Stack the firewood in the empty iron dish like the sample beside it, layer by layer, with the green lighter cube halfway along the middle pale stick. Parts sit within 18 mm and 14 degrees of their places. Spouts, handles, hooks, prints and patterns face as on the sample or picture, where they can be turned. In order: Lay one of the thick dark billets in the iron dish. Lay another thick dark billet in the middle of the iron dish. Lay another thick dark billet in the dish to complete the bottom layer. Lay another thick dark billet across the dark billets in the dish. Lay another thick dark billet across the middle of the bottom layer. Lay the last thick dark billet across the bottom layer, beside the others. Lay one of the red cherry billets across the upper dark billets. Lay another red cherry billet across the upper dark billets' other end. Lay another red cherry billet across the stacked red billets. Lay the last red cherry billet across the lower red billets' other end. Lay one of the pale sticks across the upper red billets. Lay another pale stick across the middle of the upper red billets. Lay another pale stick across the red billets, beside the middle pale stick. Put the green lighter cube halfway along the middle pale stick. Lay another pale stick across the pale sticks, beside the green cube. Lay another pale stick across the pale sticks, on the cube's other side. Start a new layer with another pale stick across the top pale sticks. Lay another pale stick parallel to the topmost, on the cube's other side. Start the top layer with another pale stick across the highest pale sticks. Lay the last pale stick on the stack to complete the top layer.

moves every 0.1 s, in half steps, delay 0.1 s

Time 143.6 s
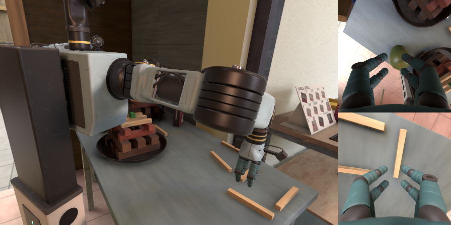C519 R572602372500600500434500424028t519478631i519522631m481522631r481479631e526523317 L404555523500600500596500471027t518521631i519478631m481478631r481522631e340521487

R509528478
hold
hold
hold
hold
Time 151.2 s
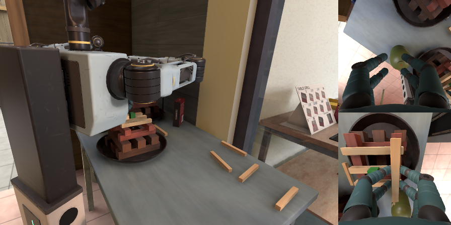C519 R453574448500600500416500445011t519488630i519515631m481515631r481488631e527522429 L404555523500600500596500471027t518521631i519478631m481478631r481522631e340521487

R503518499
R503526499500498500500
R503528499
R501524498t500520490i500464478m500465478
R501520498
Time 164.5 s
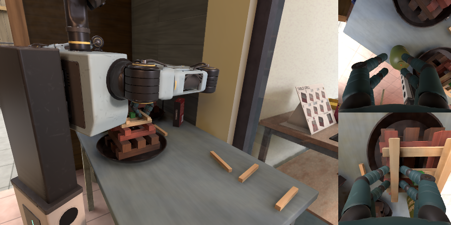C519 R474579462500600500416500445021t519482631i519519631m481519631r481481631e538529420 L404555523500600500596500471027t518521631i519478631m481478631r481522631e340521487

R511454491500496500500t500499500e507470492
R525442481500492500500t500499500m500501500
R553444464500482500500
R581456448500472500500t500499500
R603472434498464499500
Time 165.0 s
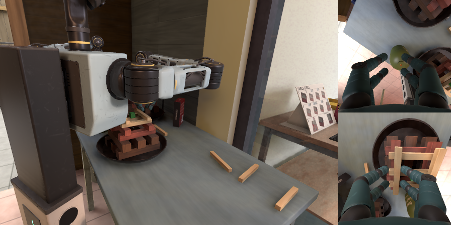C519 R481569458500600501421500438024t519480631i519520631m481520631r481480631e543524413 L404555523500600500596500471027t518521631i519478631m481478631r481522631e340521487

R616488425498460499500
R621500421498458499500
R622510419498458499500
R622516419499458497500
R621520421499458497500
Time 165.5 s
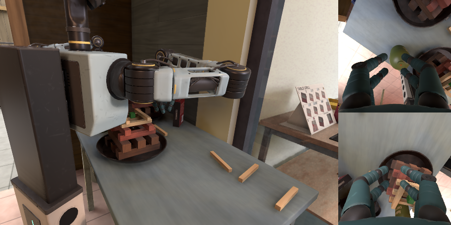C519 R505568443499600500442500419024t519480631i519520631m481520631r481480631e554526386 L404555523500600500596500471027t518521631i519478631m481478631r481522631e340521487

R621524421499458497500
R621526421499458497500
R621528421499458497500
R621530421499458497500
R619532420499458497500
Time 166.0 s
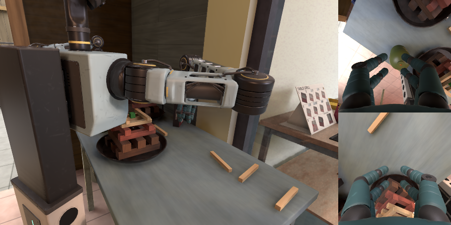C519 R529573427499600500468500405024t519480631i519520631m481520631r481480631e553528355 L404555523500600500596500471027t518521631i519478631m481478631r481522631e340521487

R619534420499458497500
R619536420499458497500
R621538422499458497500
R621540422498458499500
R621542422501458498500e467496446
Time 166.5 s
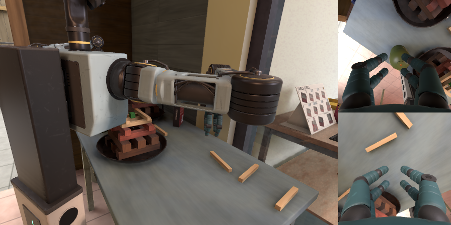C519 R553580412499600500497500400024t519480631i519520631m481520631r481480631e545526336 L404555523500600500596500471027t518521631i519478631m481478631r481522631e340521487

R619542422501458498500e471500458
R619544422501460498500
R617546421499460497500
R619548422499460497500
R616550423499458497500
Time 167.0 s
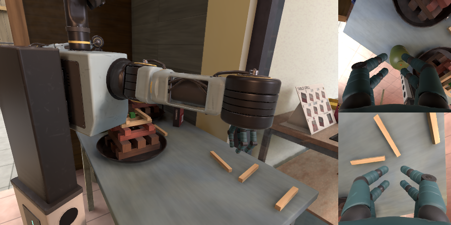C519 R577588397499600500525500403024t519480631i519520631m481520631r481480631e540525330 L404555523500600500596500471027t518521631i519478631m481478631r481522631e340521487

R616550423501458498500
R616554425501460498500
R613556426499462496500
R608560431499464496500
R596560436499466496500
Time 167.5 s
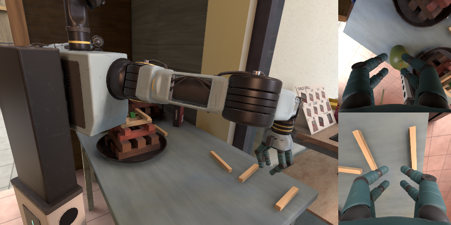C519 R600599382499600500550501414024t519480631i519520631m481520631r481480631e543526334 L405555523500600500596500471027t518521631i519478631m481478631r481522631e340521487

R572556451499474497500
R549546465499482497500
R525530481
hold
hold
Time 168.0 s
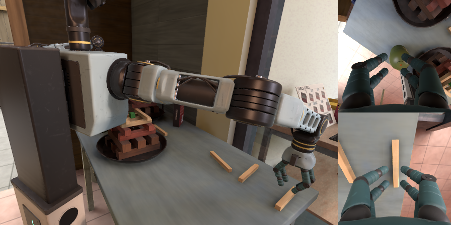C519 R610607376499600500561500421024t519480631i519520631m481520631r481480631e547529340 L405555523500600500596500471027t518521631i519478631m481478631r481522631e340521487

hold
hold
R501516498t500498500i500502500m500502500r500498500
R501530498
R501548498
R501558498501498498500
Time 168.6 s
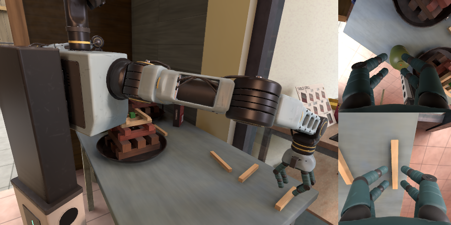C519 R610609375500600500561500421027t519478631i519521631m481522631r481478631e547529341 L404555523500600500596500471027t518521631i519478631m481478631r481522631e340521487

R500556500
R501544498
R498528499500500500500
hold
hold
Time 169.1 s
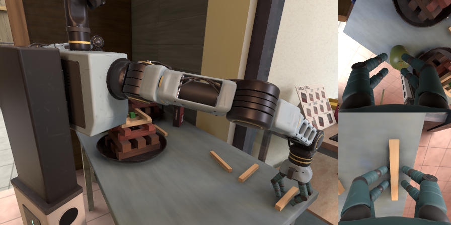C519 R610618375500600500561500421028t519478631i519522631m481522631r481478631e549531344 L405555523500600500596500471027t518521631i519478631m481478631r481522631e340521487

hold
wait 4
R497500501
hold
hold
hold
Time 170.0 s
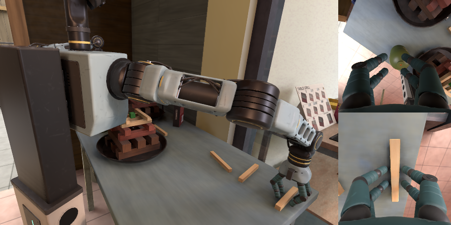C519 R610619376500600500561500421028t519478631i519522631m481522631r481478631e549531344 L405555523500600500596500471027t518521631i519478631m481478631r481522631e340521487

hold
R501502498t500504500i500495500m500495500r500505500
R501504498
Rt500504500i500495500m500495500r500505500
Rt500504500i500495500m500495500r500505500
R498502499t500504500i500495500m500495500r500505500
Rt500504500i500495500m500495500r500505500
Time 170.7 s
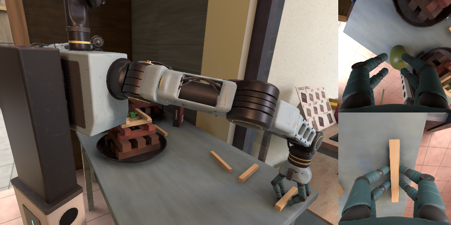C519 R610619375500600500561500421017t519483631i519516631m481516631r481484631e549531344 L405555523500600500596500471027t518521631i519478631m481478631r481522631e340521487

Rt500503499i500493498m500493498r500507498
R498500499t500512495i500480491m500480491r500520491
R498486499t500520490i500469481m500468481r500531481
R496468501t500522488i500466478m500466478r500534478
R483444507t500521489i500467479
R466426516r500533479
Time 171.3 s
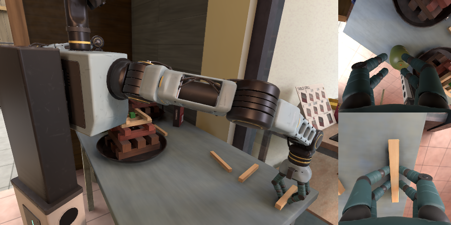C519 R610616376500600500561500421011t519486630i519513631m481514631r481486631e548530342 L405555523500600500596500471027t518521631i519478631m481478631r481522631e340521487

R439418533
R417418545e469480446
R400424557500502500500e469484453
R390432562e473492460
R384440564
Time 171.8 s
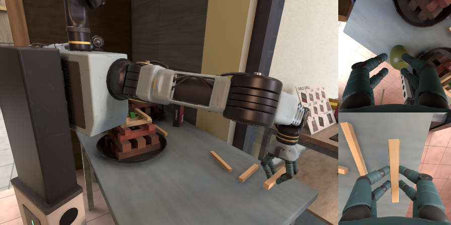C519 R596600384501600500561499421011t519486630i519513631m481514631r481486631e542526332 L404555523500600500596500471027t518521631i519478631m481478631r481522631e341521487

R380446567499502502500
R378450569
R376454568501502503500
R376458568501502503500
R376460568
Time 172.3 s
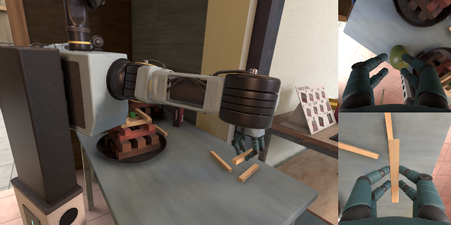C519 R572589398502600500560499420011t519486630i519513631m481514631r481486631e540525329 L404555523500600500596500471027t518521631i519478631m481478631r481522631e341521487

R375462570
R374464569499502504500
R374468569
R374468569
R373470571501502503500
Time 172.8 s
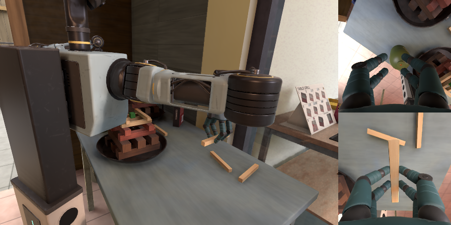C519 R548581412501600499559499419011t519486630i519513631m481514631r481486631e546526338 L404555523500600500596500471027t518521631i519478631m481478631r481522631e340521487

R373470571
R371472571501502503500e547510617
R371472571e542504635
R371474571499502502500
R371476571499502502500
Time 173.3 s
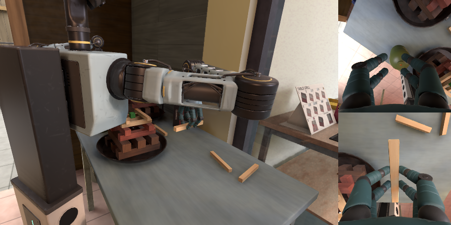C519 R522575427501600500558499419011t519486630i519513631m481514631r481486631e555528362 L405555523500600500596500471027t518521631i519478631m481478631r481522631e340521487

R371476571
R371478571501502503500
R371480571
R369482570501502503500e452482661 Le500500500
R369484570
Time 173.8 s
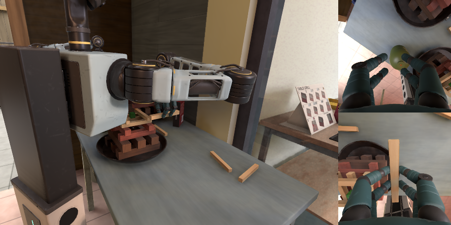C519 R497570442501600500557499418011t519486630i519513631m481514631r481486631e552527395 L404555523500600500596500471027t518521631i519478631m481478631r481522631e341521487

R369486570500502500500
R369488570
R369492570502502501500
R374498567501502503500
R382504562
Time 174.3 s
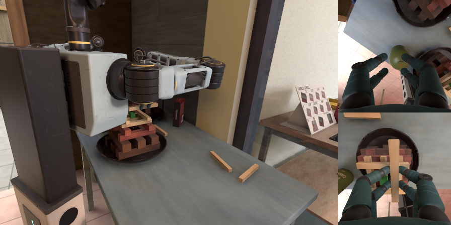C519 R472567457501600499556499417011t519486630i519513631m481514631r481486631e535523423 L404555523500600500596500471027t518521631i519478631m481478631r481522631e340521487

R410512547501502503500t500520490
R438518531
R466516515
hold
R494506500
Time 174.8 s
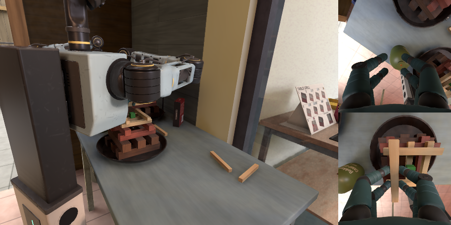C519 R457569466501600499555499416011t519486630i519513631m481514631r481486631e524523431 L404555523500600500596500471027t518521631i519478631m481478631r481522631e340521487

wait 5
R501500496
hold
hold
R501510496
R501518496500502500500
